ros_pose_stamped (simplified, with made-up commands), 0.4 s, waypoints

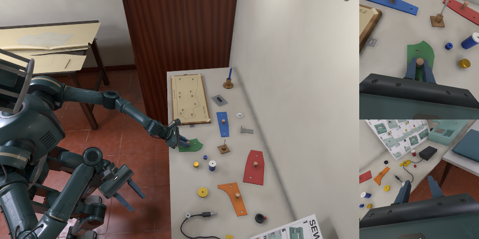R 511 -372 231, 60 -54 -59, -66 -75 1, 44. L 723 17 20, 73 -1 -68, -2 -100 0, 16. Base. Camera 660 -731 979, 3 69 -72, 99 -9 -5
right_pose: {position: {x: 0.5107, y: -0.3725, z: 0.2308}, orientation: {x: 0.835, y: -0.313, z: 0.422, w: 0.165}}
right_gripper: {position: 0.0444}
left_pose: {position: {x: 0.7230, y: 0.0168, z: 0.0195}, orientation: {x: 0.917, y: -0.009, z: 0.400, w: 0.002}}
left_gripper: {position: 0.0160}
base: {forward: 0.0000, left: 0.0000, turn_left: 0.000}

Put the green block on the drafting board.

right_pose: {position: {x: 0.5110, y: -0.3725, z: 0.2306}, orientation: {x: 0.835, y: -0.313, z: 0.422, w: 0.165}}
left_pose: {position: {x: 0.7156, y: 0.0174, z: 0.0433}, orientation: {x: 0.917, y: -0.022, z: 0.398, w: 0.007}}
left_gripper: {position: 0.0004}
